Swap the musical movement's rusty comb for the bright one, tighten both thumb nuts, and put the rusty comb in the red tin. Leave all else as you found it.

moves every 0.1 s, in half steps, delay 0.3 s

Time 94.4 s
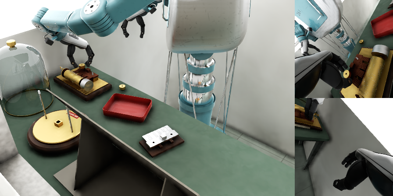C535 R485630571500600500402500522055t515512624i521582626m504582625e566608604 L434636510500600500407500464032t515477624i523430625m506430625e465572466

hold
Lt500496500i500505500m501504500
hold
Lt500496500i500505500m500504500
Lt500497500i500505500m500504500
Lt500497500i500505500m500504500
Lt500500501i500505500m500504501
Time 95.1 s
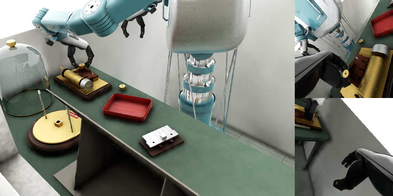C535 R485630571500600500402500522055t515512624i521582626m504582625e566608604 L434636510500600500407500464026t515474624i523433625m507433625e465572467

Li500501499m500499500
Lt501493498i500504498m500502498
Lt502484495i499507497m499505497
Lt502481494i498509498m499508497
L500498500500478500500i498509497
L502498501500438500500i498510497m500508497
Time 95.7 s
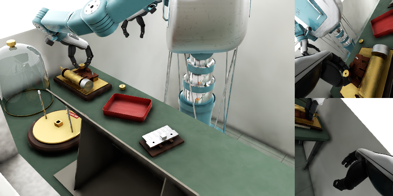C535 R485630571500600500402500522055t515512624i521582626m504582625e566608604 L434636510500600500407500464020t515472625i524438625m507437625e465572467

L500500500500410500500t502482494
L500498500500400500500e546520409
L499498502502398501500
L499500502502396501500
L498498499502396501500
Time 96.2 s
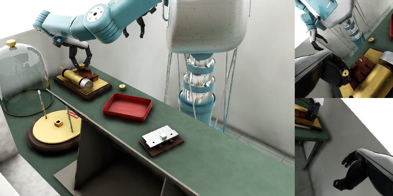C535 R485630571500600500402500522055t515512624i521582626m504582625e566608604 L434636510500600499426499432017t515470624i523439625m506438624e470576457

L498498499502398501500
L498500499503400500500
L498500499503400500500
L500500500500402500500
L500500500500400500500
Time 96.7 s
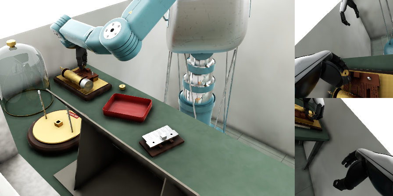C535 R485630571500600500402500522055t515512624i521582626m504582625e566608604 L434636510500600499510499401017t515470624i523439625m506438624e484579437

L498500499500398500500
L498500499500396500500
L498500499499396502500
L498500499499396502500
L498500499497396500500
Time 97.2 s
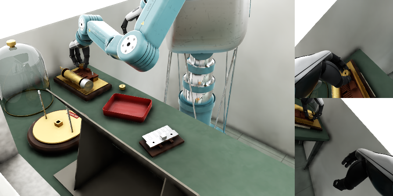C535 R485630571500600500402500522055t515512624i521582626m504582625e566608604 L434636510500600500584500446017t515470624i523439625m506438624e496588437

L498500499498398499500
L498498499498416499500t501484495i499509497
L501498498497456500500t501482494i499510497
Lt501484495i499508497m500507497
Lt501487496i499507498m500506498
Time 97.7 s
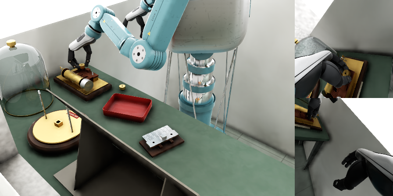C535 R485630571500600500402500522055t515512624i521582626m504582625e566608604 L434636510500600501593499537017t515470624i523439625m506438624e501602462

L500500500500500500500t501485496i498508498
Lt501483494i498509497m499508497
Lt501482494i498510497
L501498498t501485496i498508498m500507498
L501496498t500495499i499503499m500502499
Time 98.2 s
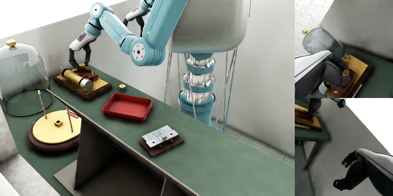C535 R485630571500600500402500522055t515512624i521582626m504582625e566608604 L434636510500600500584500555017t515470624i524439625m507438625e501603469

L500492497t500501500i500499500m500499500
L501488498t500501500i500499500m500499500
L500486500500506500500t500501500i500498500m500498500
L499492502500540500500t500502500i500498500m500497500e495492454
L499496502500578500500t500505500i500494500m500495500e496482412
L501498498500598500500t500504500i500494500m500495500
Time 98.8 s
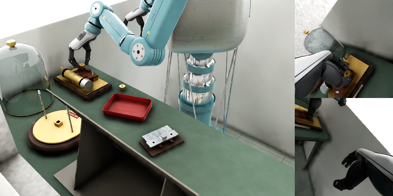C535 R485630571500600500402500522055t515512624i521582626m504582625e566608604 L434634510500600500584500554020t515472624i524437626m507437625e501603469

L503496500501602498500
L502496501501604498500
L502496501501604498500
L500496500503604500500
L500496500503604500500
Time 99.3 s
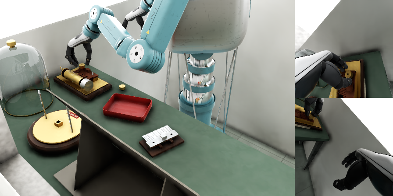C535 R485630571500600500402500522055t515512624i521582626m504582625e566608604 L434633510500600499599500485031t515476624i524430626m507431625e500598449

L498496499503602500500
L498498499501602498500
L498500499501602498500
L499502502503604500500
L500502503504604498500
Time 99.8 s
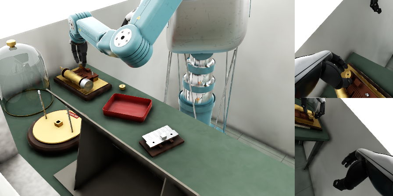C535 R485630571500600500402500522055t515512624i521582626m504582625e566608604 L434632510500600498547499412031t515476624i524430626m507430625e490582433

L500502503501602498500
L499502502500602500500
L499502502498602499500
L500502500498602499500
L500504500498598499500
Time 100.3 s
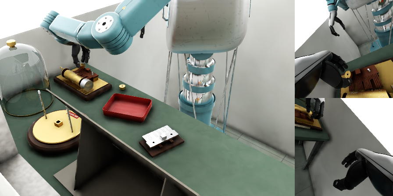C535 R485630571500600500402500522055t515512624i521582626m504582625e566608604 L434633510499600500457500410031t515476624i524430626m507430625e477577444

L500510500497566500500
L500516500
L501514498499506502500
hold
hold
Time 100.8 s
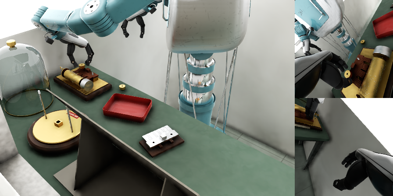C535 R485630571500600500402500522055t515512624i521582626m504582625e566608604 L434635510500600500407500464031t515476624i524430626m507430625e465572466

hold
hold
Lt501497500i500504499m500502500
Lt501495500i500507499m500505500
Lt500495500i500506500
Lt500496500i500504500m500505500
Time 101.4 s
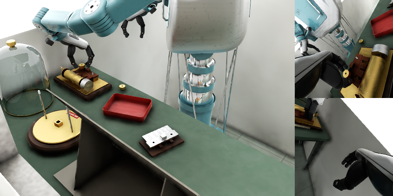C535 R485630571500600500402500522055t515512624i521582626m504582625e566608604 L434636510500600500406500465031t515476624i524430626m507430625e465572467

Lt500496500i500504500m500505500
Lt500501500i500501500m500505500
Lt500499500m499500500
Lt501492498i499504499m500502499
Lt501484496i498507498m500505497
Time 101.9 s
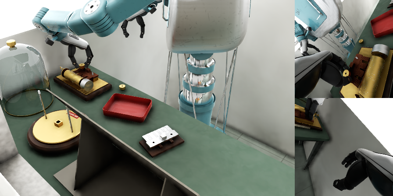C535 R485630571500600500402500522055t515512624i521582626m504582625e566608604 L434636510500600500407500464019t515472625i524437626m507438626e465572467

Lt502483495i498508498m500507497
L500500500500494500500t502483495i499509497m499508497
L500500500500462500500t502483495i499510497
L500500500500424500500
L500500500500404500500t502482494e540522413
L500500500501398498500t502481494i498510497m500508497
L498500499501398498500
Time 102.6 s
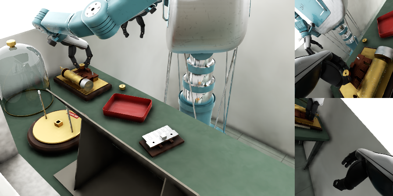C535 R485630571500600500402500522055t515512624i521582626m504582625e566608604 L434636510500600500415499448016t515470624i524438625m506439625e466573464

L498498499502398501500
L501498498502398501500
L500500500500398500500
L500500500500398500500
L500498500502400501500
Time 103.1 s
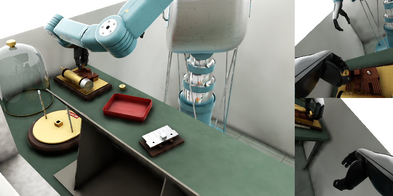C535 R485630571500600500402500522055t515512624i521582626m504582625e566608604 L434636510500600499490499401016t515469624i524438626m506438625e479578442

L500498500502402501500
L500498500500400500500
L500498500500396500500
L498500499499396502500
L498500499499396502500
